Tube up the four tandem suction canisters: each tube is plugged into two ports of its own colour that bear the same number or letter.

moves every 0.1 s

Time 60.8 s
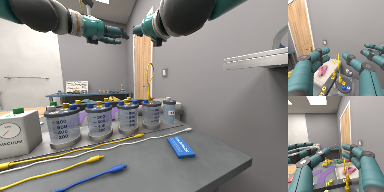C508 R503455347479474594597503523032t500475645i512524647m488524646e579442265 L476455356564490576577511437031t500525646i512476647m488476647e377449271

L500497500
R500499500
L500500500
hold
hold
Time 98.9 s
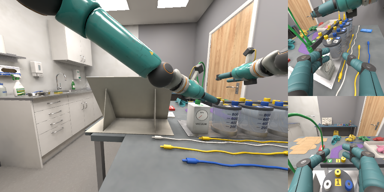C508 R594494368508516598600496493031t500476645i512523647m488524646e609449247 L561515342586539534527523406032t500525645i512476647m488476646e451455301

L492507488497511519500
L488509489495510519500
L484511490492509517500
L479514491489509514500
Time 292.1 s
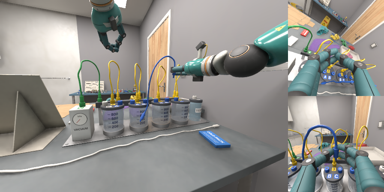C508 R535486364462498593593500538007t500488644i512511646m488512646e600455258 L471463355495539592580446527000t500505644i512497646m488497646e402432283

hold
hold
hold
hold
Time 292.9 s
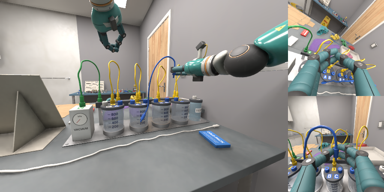C508 R535486364462498593593500538007t500488644i512511646m488512646e600455258 L471463355495539592580446527000t500505644i512497646m488497646e402432283

hold
hold
hold
hold
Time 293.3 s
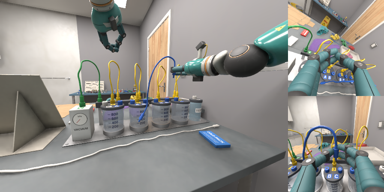C508 R535486364462498593593500538007t500488644i512511646m488512646e600455258 L471463355495539592580446527000t500505644i512497646m488497646e402432283

hold
hold
Li500501500
hold
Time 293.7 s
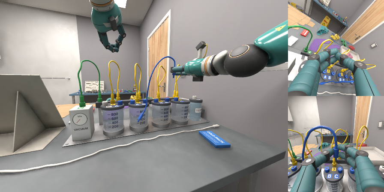C508 R535486364462498593593500538007t500488644i512511646m488512646e600455258 L471463355495539592580446527000t500505644i512497646m488497646e402432283

hold
Lm500501500
hold
hold
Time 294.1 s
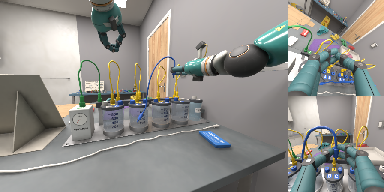C508 R535486364462498593593500538007t500488644i512511646m488512646e600455258 L471463355495539592580446527000t500505644i512497646m488497646e402432283

hold
Lt500499500
hold
hold
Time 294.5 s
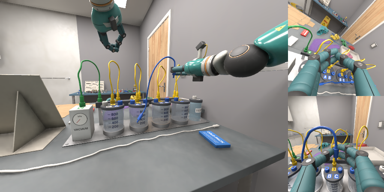C508 R535486364462498593593500538007t500488644i512511646m488512646e600455258 L471463355495539592580446527000t500505644i512497646m488497646e402432283

hold
hold
hold
hold
R502499499 L504505499501502502500t500502500i500498500m500498500
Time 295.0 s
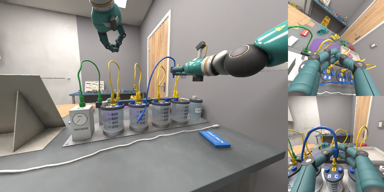C508 R535486364462498593593500538007t500488644i512511646m488512646e600455258 L471463355495539592580447527000t500505644i512497646m488497646e402432283

R505498498500500499500 L508512498502505504500t500511501i500489501m500489501
R509496497501501497500 L514522496503510506500t500521501i500478501m500478501
R513495496501501496500 L520531494504514508500t500521501i500477501m500477501
R517493494501501496500 L527541492506518511500i500484500m500484500
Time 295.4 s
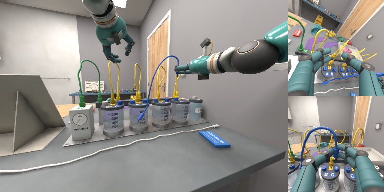C508 R540485362463499593593495537007t500488644i512511646m488512646e602453255 L478474354507534594589455510031t500525645i512477647m488477647e403435286

R520492493501502495500 L531548491507521513500
R520492493501502496500 L532550490507521514500i500498500m500498500
R520491494501502496500 L531552489508520514500
R521492493501502495500 L530553487508518512500
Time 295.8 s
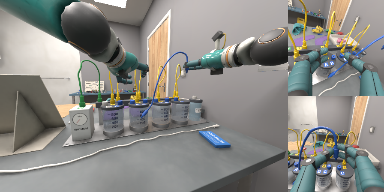C508 R549481359466500594593488534007t500488644i512511646m488512646e607449250 L493497349529527592594475478039t500529645i512472647m488472647e409446294

R522492492502503492500 L529553483508516510500e524529519
R524491490502504486500 L527552479508514508500
R527490488502505480500 L526552475507513506500
R527490486503505477500 L526551474507511505500
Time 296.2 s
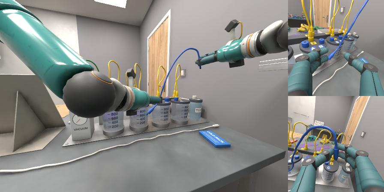C508 R560477354473504596590465527007t500488644i512511646m488512646e610441242 L505520339545521587590490457039t500529645i512473647m488473647e420460301

R526492486502505476500 L525549474507510504500
R524493488502504479500 L522543477506509504500
R519494491502503483500 L518534482505508503500
R513496494501503488500 L512524487503505502500
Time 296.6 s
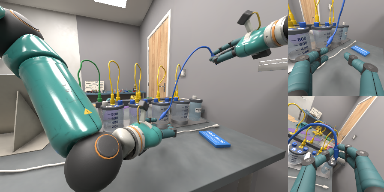C508 R569474350480508598577439521007t500488644i512511646m488512646e610433235 L514537330554516582584499445039t500529645i512473647m488473647e432477304

R507497497500502493500 L507514493502503501500
R502499498500501497500 L503507497
hold
hold
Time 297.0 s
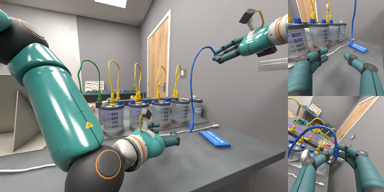C508 R571474349482509598574436519007t500488644i512511646m488512646e609431233 L516540328556515582583500444039t500529645i512473647m488473647e434480304

hold
hold
hold
hold
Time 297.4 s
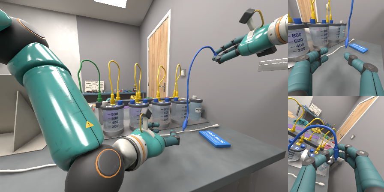C508 R571474349482509598574436519007t500488644i512511646m488512646e609431233 L516540328556515582583500444039t500529645i512473647m488473647e434480304

hold
hold
hold
hold
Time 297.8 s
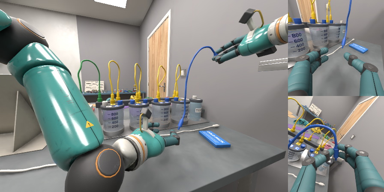C508 R571474349482509598574436519007t500488644i512511646m488512646e609431233 L516540329556515582583500444039t500529645i512473647m488473647e434480304

hold
hold
hold
hold
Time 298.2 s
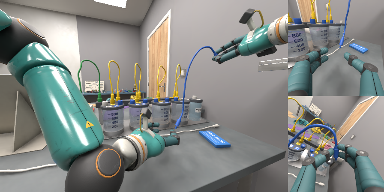C508 R571474349482509598574436519007t500488644i512511646m488512646e609431233 L516540329555515582583500444039t500529645i512473647m488473647e434480304

hold
hold
hold
hold
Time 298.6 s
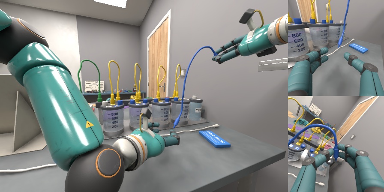C508 R571474349482509598574436519007t500488644i512511646m488512646e609431233 L516540329555515582583500444039t500529645i512473647m488473647e434480304

hold
hold
hold
hold
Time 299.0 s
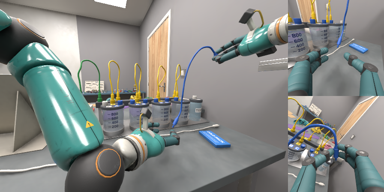C508 R571474349482509598574436519007t500488644i512511646m488512646e609431233 L516540329555515582583500444039t500529645i512473647m488473647e434480304

hold
hold
hold
hold
hold
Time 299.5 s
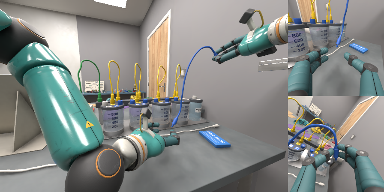C508 R571474349482509598574436519007t500488644i512511646m488512646e609431233 L516540329556515582583500444039t500529645i512473647m488473647e434480304

hold
hold
L502498502499500503500
L505497505497499507500
L509494508496498511500
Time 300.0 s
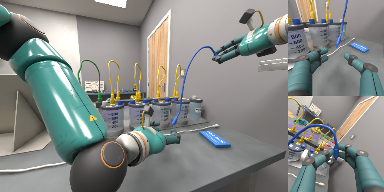C508 R571474349482509598574436519007t500488644i512511646m488512646e609431233 L517539330554520582583503444039t500529645i512473647m488473647e435477305

L512493510495498515500
L513492511494497516500
L513492511494497517500
L513492511494498517500e524467494
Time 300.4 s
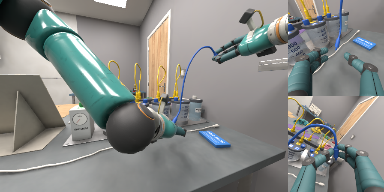C508 R571474349482509598574436519007t500488644i512511646m488512646e609431233 L522536334544538581583518447039t500529645i512473647m488473647e443465304

L513492512493498516500e529464490
L513493512493497516500e534463487
L513495513494497515500t500498501i500502500m500502500e536468485
L511501515496498510500t500495499i500505499m500505499e530480487
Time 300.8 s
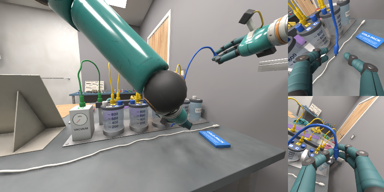C508 R571474349482509598574436519007t500488644i512511646m488512646e609431234 L528534339531554578578532447038t500529645i512473647m488473647e457451299

L508505516498499505500t500497500i500504500m500504500e522492491
L504508513t500495499i500504499m500504499e513501496
L503507509t500486496i500511497m500511497
L502503505t500497499i500503499m500503499
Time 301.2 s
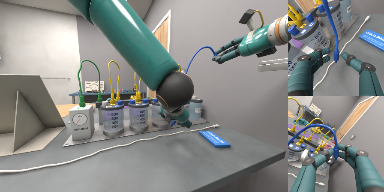C508 R571474349482509598574436519007t500488644i512511646m488512646e609431233 L531537345528557577577535447024t500521644i512479646m488479646e463449296

Lt500491497i500508498m500508498
Lt500506503i500495502m500495502
hold
hold
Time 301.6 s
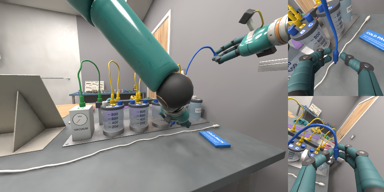C508 R571474349482509598574436519007t500488644i512511646m488512646e609431233 L531537345528557577577535447023t500520645i512480646m488480646e463450296

L498501500504501498500t500499500i500501500m500501500
L497502500507503496500t500490497i500508498m500508498
L498502500505502497500t500495500i500505500m500505500
Lt500497501i500504501m500504501
